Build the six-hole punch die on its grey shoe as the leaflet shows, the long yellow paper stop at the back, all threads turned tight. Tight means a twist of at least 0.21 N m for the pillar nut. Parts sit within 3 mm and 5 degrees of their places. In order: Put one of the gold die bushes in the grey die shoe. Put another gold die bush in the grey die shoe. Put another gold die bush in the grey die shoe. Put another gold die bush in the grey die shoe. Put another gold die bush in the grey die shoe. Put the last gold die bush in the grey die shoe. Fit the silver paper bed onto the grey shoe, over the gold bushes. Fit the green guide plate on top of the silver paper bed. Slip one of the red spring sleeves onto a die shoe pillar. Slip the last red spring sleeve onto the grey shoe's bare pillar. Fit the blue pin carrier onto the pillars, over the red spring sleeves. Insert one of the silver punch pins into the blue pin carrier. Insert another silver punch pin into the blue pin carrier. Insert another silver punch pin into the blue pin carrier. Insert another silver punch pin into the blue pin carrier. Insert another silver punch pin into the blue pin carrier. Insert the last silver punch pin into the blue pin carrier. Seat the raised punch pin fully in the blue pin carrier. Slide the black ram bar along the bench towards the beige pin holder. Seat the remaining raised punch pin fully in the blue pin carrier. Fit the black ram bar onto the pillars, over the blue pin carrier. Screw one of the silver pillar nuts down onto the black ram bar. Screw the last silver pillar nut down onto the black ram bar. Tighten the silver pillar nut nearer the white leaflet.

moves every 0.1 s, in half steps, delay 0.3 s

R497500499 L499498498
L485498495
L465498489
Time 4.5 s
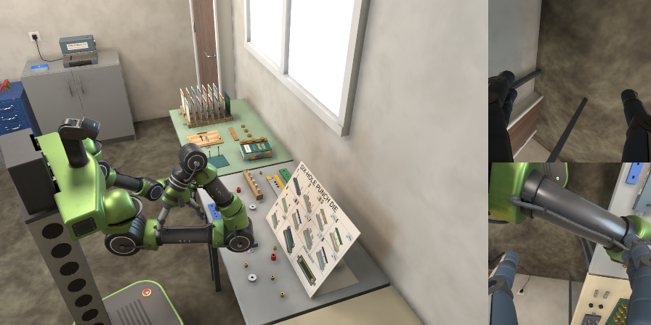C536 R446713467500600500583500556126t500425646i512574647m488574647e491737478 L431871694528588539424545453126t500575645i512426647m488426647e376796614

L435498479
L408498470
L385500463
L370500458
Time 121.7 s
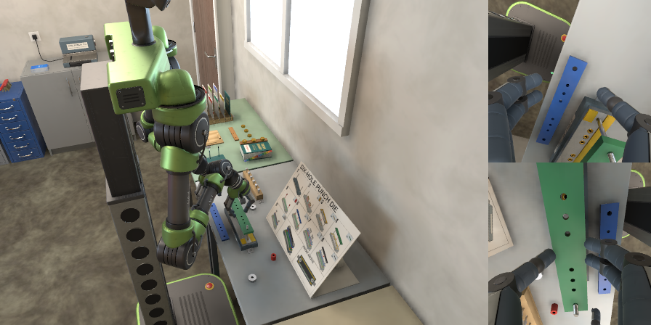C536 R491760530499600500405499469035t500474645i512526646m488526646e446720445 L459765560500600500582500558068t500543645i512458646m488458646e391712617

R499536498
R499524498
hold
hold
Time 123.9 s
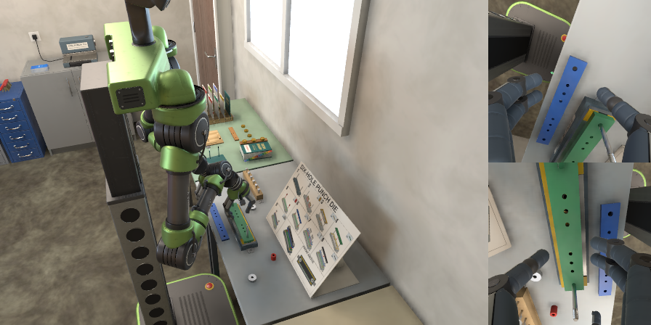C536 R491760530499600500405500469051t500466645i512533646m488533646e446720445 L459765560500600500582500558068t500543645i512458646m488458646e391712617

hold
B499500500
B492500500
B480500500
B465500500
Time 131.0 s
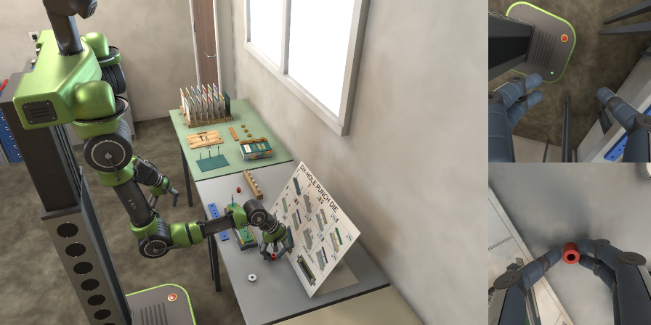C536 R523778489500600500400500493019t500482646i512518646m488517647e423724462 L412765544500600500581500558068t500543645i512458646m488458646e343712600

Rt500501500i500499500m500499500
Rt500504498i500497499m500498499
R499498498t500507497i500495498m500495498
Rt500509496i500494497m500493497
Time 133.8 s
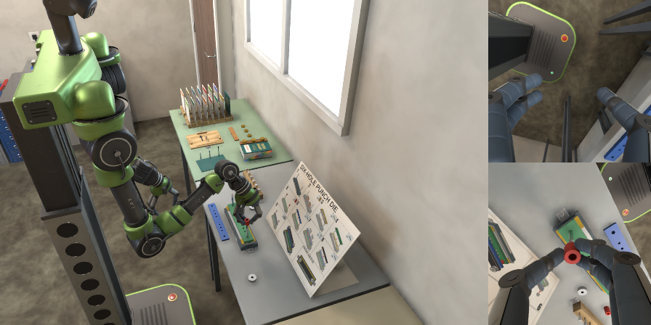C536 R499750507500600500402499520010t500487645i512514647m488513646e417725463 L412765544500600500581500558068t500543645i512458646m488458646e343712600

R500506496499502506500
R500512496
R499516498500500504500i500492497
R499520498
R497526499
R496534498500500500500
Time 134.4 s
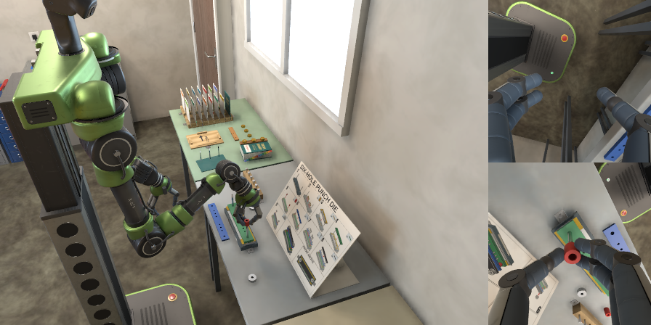C536 R499751507497600500402498520010t500487645i512514647m488513646e418725463 L412765544500600500581500558068t500543645i512458646m488458646e343712600

R496544498
R498550497
R498554497
R498550497
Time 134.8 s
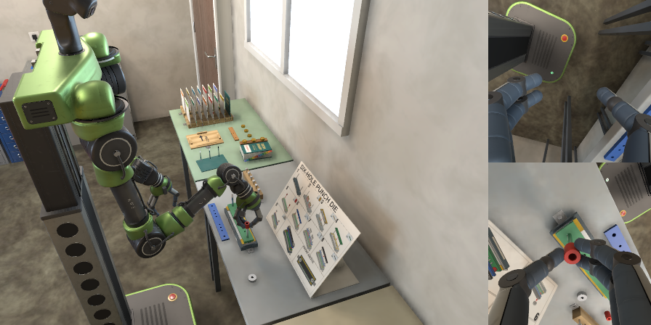C536 R499755507496600500402496520010t500487645i512514646m488513646e417725463 L412765544500600500581500558068t500543645i512458646m488458646e343712600

R498544497
R498532497
R498522497
hold
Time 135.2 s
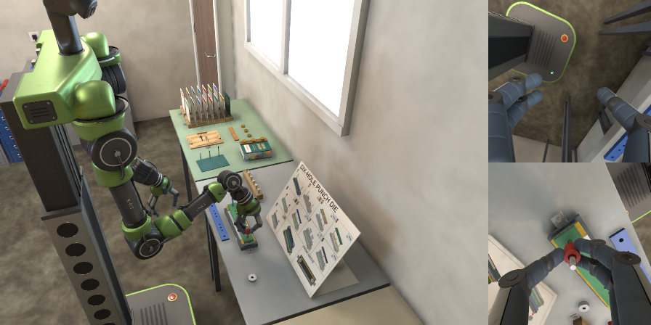C536 R499763507496600500402496520010t500486645i512514646m488513646e415725462 L412765544500600500581500558068t500543645i512458646m488458646e343712600

hold
hold
hold
R498500497t500506498i500494498m500495498 L510490505500496500500t500496500i500504500m500504500
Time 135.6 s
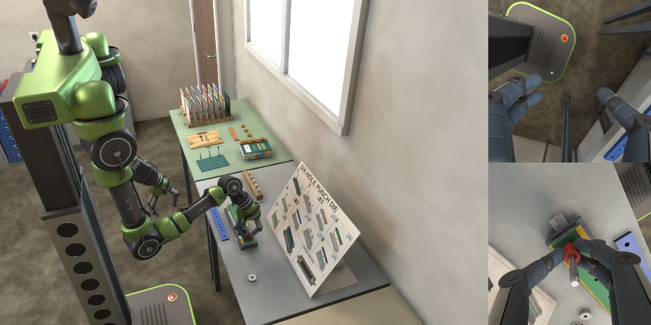C536 R499767507496600500402496520010t500486645i512514646m488513646e414725461 L412765544500600500581500558068t500543645i512458646m488458646e343712600

R498502497t500502499i500498499m500498499 L523480514500492500500t500488500i500512500m500512500
Rt500499500i500501500m500501500 L547474527500486500500t500495500i500504500m500504500
Rt500498500i500502500m500502500 L570476541500482500500i500502500m500502500
Rt500497500i500503500m500503500 L590482555500478500500t500498500i500501500m500501500
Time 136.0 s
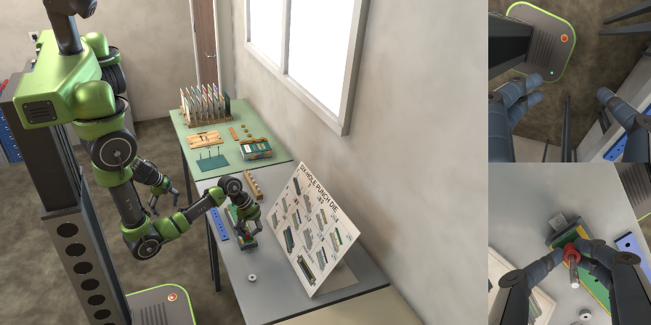C536 R499767507496600500402496520010t500486645i512514646m488513646e414725461 L413765545500600500581500559065t500542645i512460646m488460646e343712600

R498496497t500496500i500505500m500504500 L606488564502474499500t500492499i500506499m500506499
R499478498t500487500i500511500m500513500 L613492571502472499500t500497500i500503500m500503500
R497454499t500489500m500511500 L616496574502472499500i500501500m500501500
R498434501 L617498575502472499500t500494499i500505500m500505500
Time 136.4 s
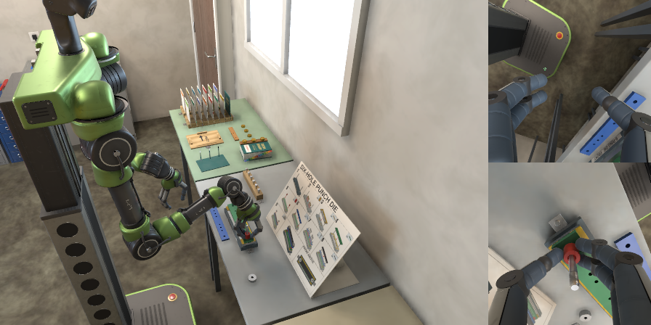C536 R499768507496600500402496520017t500483645i512517646m488516646e414725461 L427761553499600499573501568051t500534645i512466646m488466646e339716581

R498422501 L617502575502472499500t500499500i500502500m500502500
R498420501 L616504574502472499500t500495500i500504500m500504500
R498424497 L616508574502470499500t500502501i500500501m500500501
R499436487 L617510571502470499500
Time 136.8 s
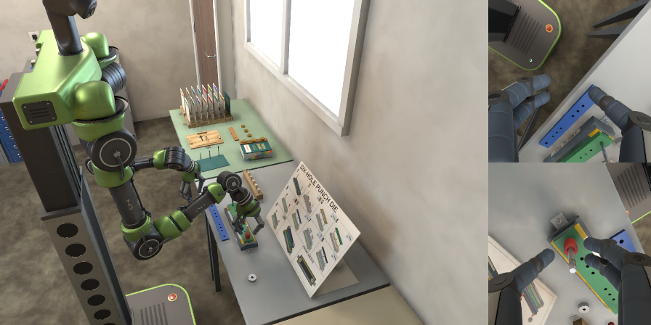C536 R499761506497600500402497520037t500472645i512526646m488526646e415725461 L444761563499600499563501578044t500530645i512469646m488469646e348721569

R500452469 L615514572502472499500i500499500m500499500
R501470441500502500500 L615518572502472499500
R503484414499502498500 L613522571502472499500
R503496387 L607526566501472497500
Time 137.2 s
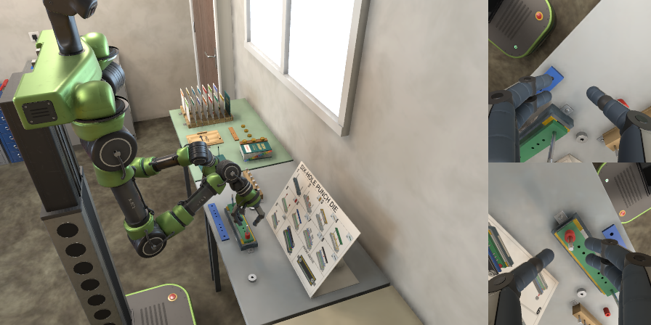C536 R499749506497600500402497520038t500472645i512527646m488527646e418725463 L463763574499600500550501587043t500530645i512470647m488470647e368725563

R505508372501502497500 L594530560501476497500
R503520364 L570534544502480499500
R504530363500502496500 L547534530502486499500
R504538366 L524524516502490499500
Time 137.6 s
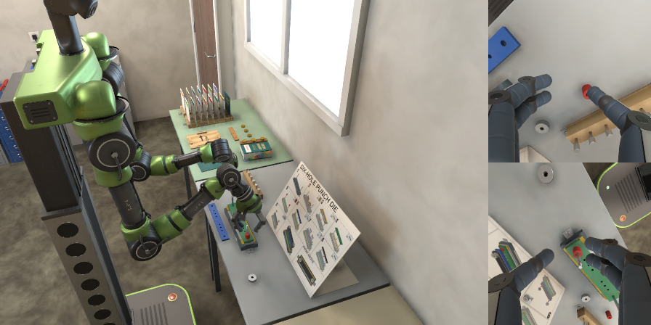C536 R500747492497600500402497521038t500472645i512527646m488527646e414725460 L481767586499600499536501593044t500531646i512470646m488470647e388724563

R503548369498502497500 L510512508
R502558381
R502564400498502497500
R501562429
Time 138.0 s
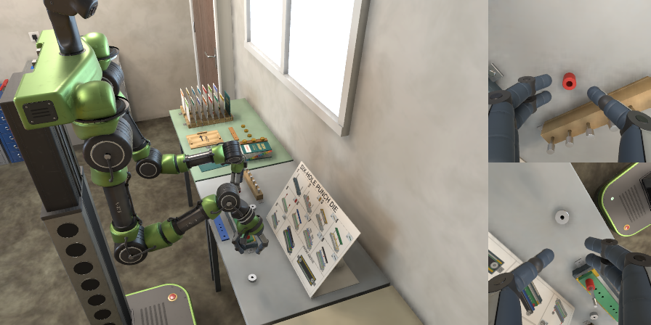C536 R501753467499600501402498522038t500472645i512527646m488527646e404725457 L489772591499600500528500596044t500531646i512470646m488470647e399722565

R499556456
R498538478
hold
hold
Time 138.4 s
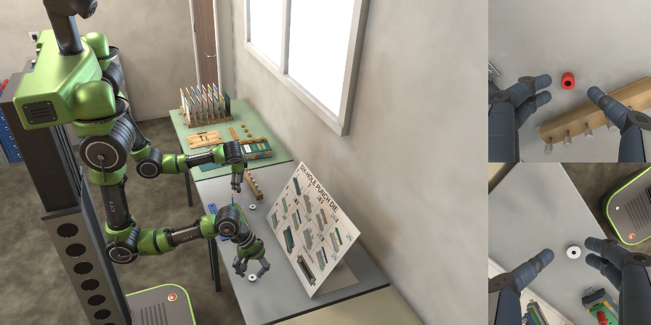C536 R501762455499600500403499522038t500472645i512527646m488527646e400725458 L489772591500600500527500596044t500531646i512470646m488470647e399722565

hold
hold
hold
hold
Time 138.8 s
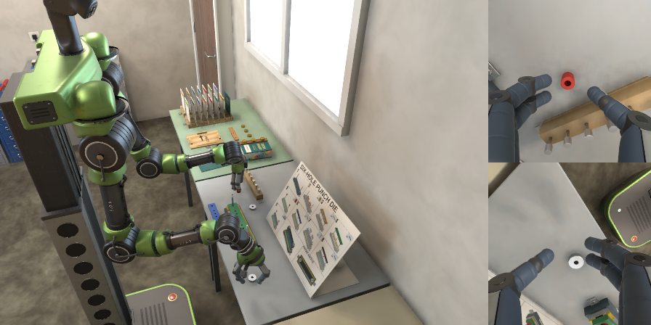C536 R501766453500600500403500522038t500472645i512527646m488527646e399725458 L489772591500600500527500596044t500531646i512470646m488470647e399722565

hold
L497500502
hold
hold
L498498501
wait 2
L497510499t500495500i500505500m500505500
L496522498
L494528499t500495500m500505500
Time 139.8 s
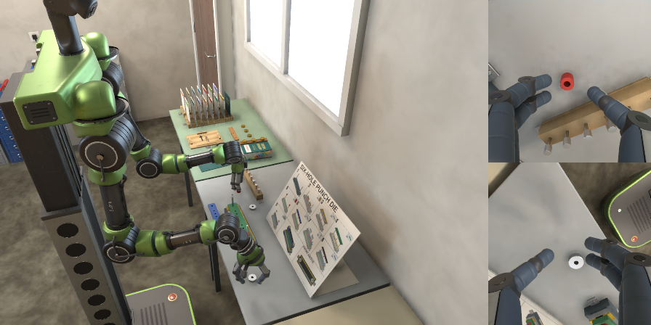C536 R501766453500600500403500522038t500472645i512527646m488527646e399725458 L489772591500600500527500596044t500531646i512470646m488470647e399722565

L494528499t500495500i500504500m500505500
L497522499t500496500i500504500m500505500
L497518499t500498500i500501500m500501500
Lt500495498i500504499m500503499
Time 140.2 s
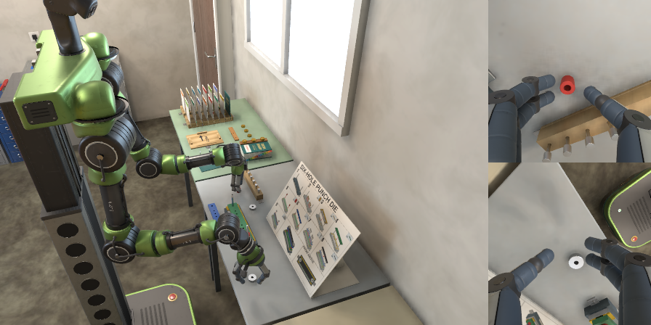C536 R501766453500600500403500522038t500472645i512527646m488527646e399725458 L489776591500600500527500596033t500526646i512475646m488475646e398722565

Lt500499500i500501500m500501500
Lt500496499i500503500m500503500
Lt500494498i500504499m500505499
Lt500500501i500500501m500501500
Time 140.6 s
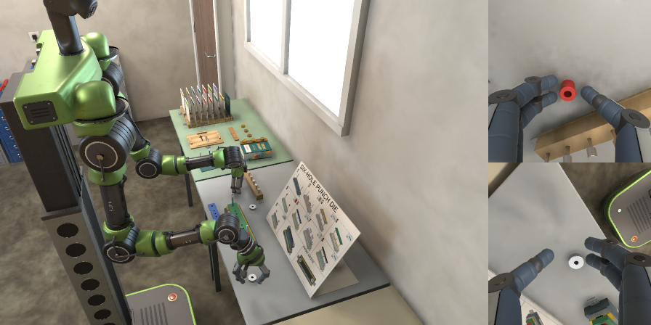C536 R501766453500600500403500522038t500472645i512527646m488527646e399725458 L489778591500600500527500596027t500522645i512478646m488478646e398722565

Lt500503501m500499500
Lt500499502i500503501m500503501
Lt500496501i500505500
hold
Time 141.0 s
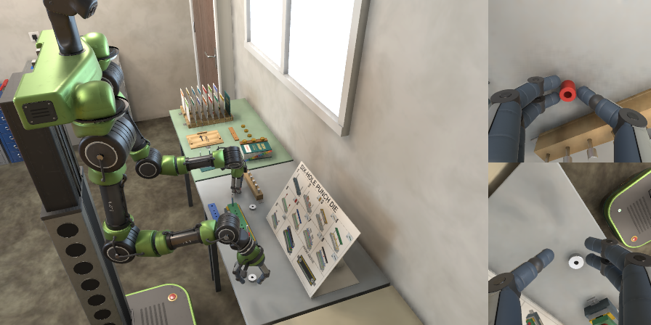C536 R501766453500600500403500522038t500472645i512527646m488527646e399725458 L489778591500600500527500596021t500519644i512480646m488481646e398722565

Lt500494500i500505500m500505500
Lt500494500i500505500m500505500
Lt500494500i500505500m500505500
Lt500498499i500501499m500502499
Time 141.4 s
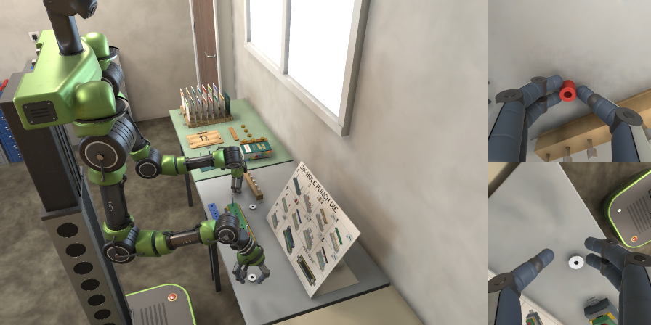C536 R501766453500600500403500522038t500472645i512527646m488527646e399725458 L489778591500600500527500596015t500516646i512484647m488484647e398722565

Lt500495497i500503498m500504498
Lt500492496i500505498m500507497
Lt500490496i500507498m500508497
hold
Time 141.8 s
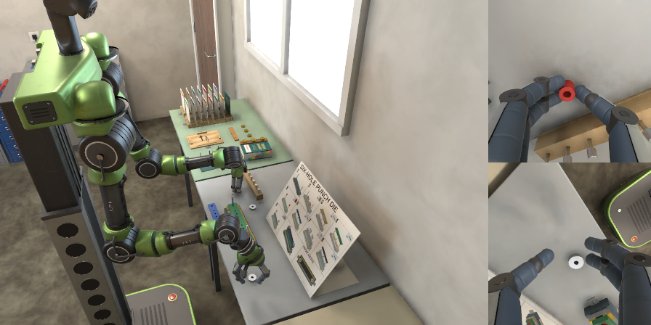C536 R501766453500600500403500522038t500472645i512527646m488527646e399725458 L489778591500600500527500596012t500514647i512485647m488485647e398722565

hold
L499480498500504500500
L498460497500508500500m500509497
L495434484500514500500
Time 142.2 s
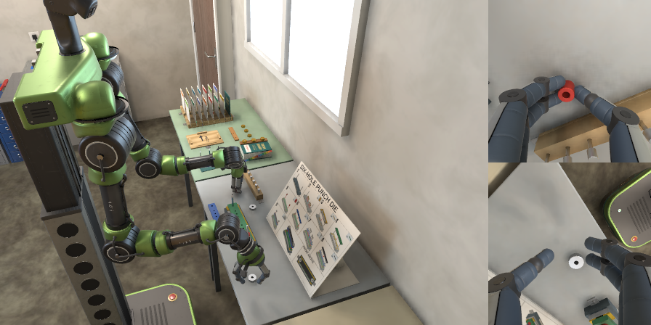C536 R501766453500600500403500522038t500472645i512527646m488527646e399725458 L489778591500600500527500596010t500513645i512486647m488485647e398722565

L493414469500520500500
L492404449500526500500
L489404429500530500500
L487410411500532500500
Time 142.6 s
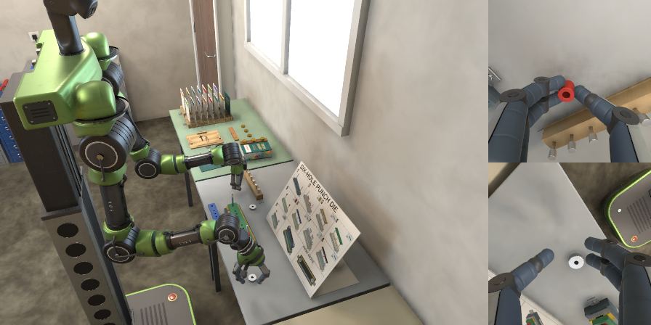C536 R501766453500600500403500522038t500472645i512527646m488527646e399725458 L488770589500600500533500594010t500513645i512486647m488485647e397722564

L484420399500532500500
L483432393498532501500
L484444390498530501500
L484460399498526501500
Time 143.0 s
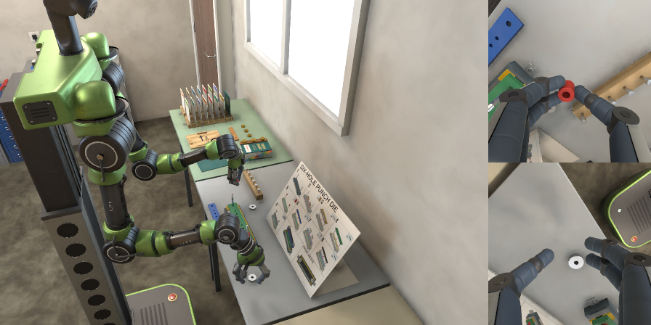C536 R501766453500600500403500522038t500472645i512527646m488527646e399725458 L487757578500600501547499588010t500513645i512486647m488485647e395723563

L486478412500522500500
L489498436500518500500
L491512459498514501500
L493514478
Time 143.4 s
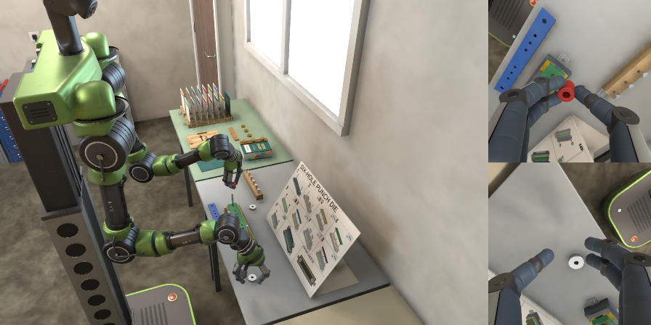C536 R501766453500600500403500522038t500472645i512527646m488527646e399725458 L485748561500600501561500580010t500513645i512486647m488485647e394723560

L496508490
hold
hold
hold
